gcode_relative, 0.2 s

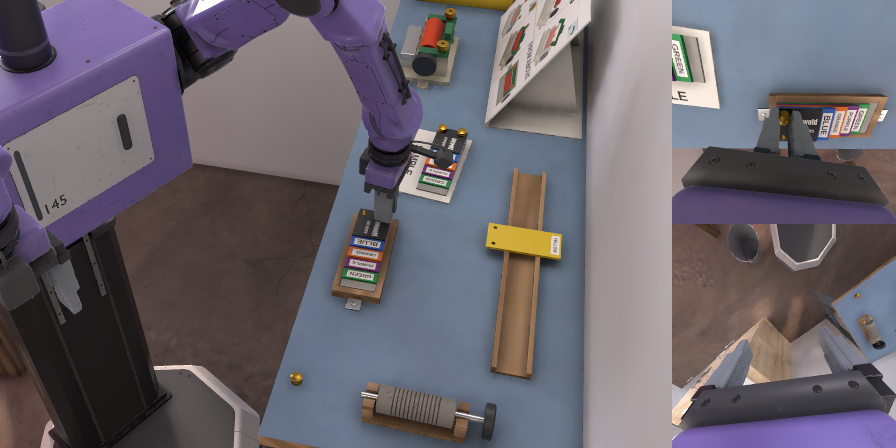R 361 -223 392, 0 0 -100, 0 100 0, 94. L 308 414 58, 0 -1 -100, 34 -94 1, 17. Base. Camera 905 -367 1018, -47 52 -71, 74 67 0

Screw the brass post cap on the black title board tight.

T2 G91 G1 X0.0 Y0.0 Z0.0 A0.0 B0.0 C-17.2 S9.8
